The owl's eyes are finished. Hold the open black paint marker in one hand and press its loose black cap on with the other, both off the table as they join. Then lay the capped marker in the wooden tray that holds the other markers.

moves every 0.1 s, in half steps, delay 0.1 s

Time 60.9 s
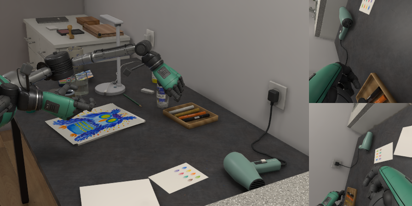C523 R449610534554498584577541451032t515514608i515580609m506543574r490540566l478539560e392601425 L517643607535586538445486583009t518471607i518436608m506457574r490460566l479461559e410615620

hold
hold
hold
hold
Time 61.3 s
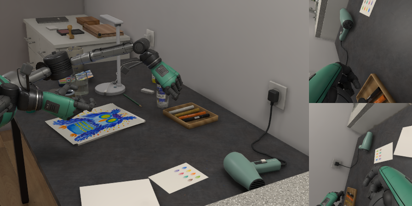C523 R449610534554498584577541451032t515514608i515580609m506543574r490540566l478539560e392601425 L516642607535586538445486583009t518471607i518436608m506457574r490460566l479461560e409615620

hold
hold
hold
hold
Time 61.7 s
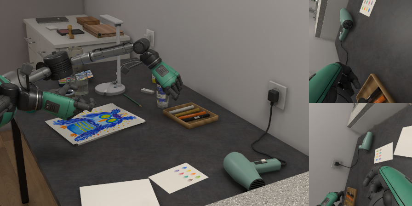C523 R449610534554498584577541451032t515514608i515580609m506543574r490540566l478539560e392601425 L516642607535586538445486583009t518471607i518436608m506457574r490460566l479461560e409615620

hold
hold
hold
hold
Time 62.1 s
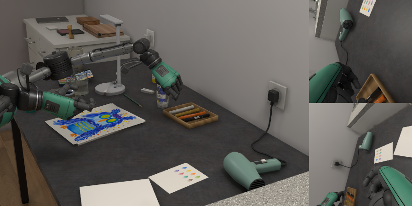C523 R449610534554498584577541451032t515514608i515580609m506543574r490540566l478539560e392601425 L516642607535586538445486583009t518471607i518436608m506457574r490460566l479461560e409615620

done
